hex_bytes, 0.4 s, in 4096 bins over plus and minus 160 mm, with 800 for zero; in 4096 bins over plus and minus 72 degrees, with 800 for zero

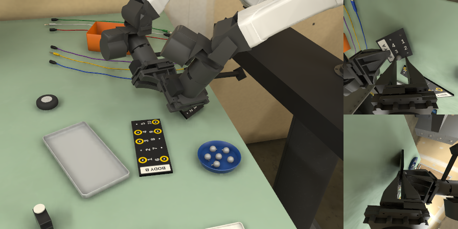R 35 528 782, 46 51 -73, 41 -85 -33, 5. L 46 525 738, -41 85 33, 43 50 -75, 24. Camera 563, 2 60 80, 100 -3 0

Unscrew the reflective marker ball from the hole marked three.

800800800800800800FFF83980180F80480BD6AAEF
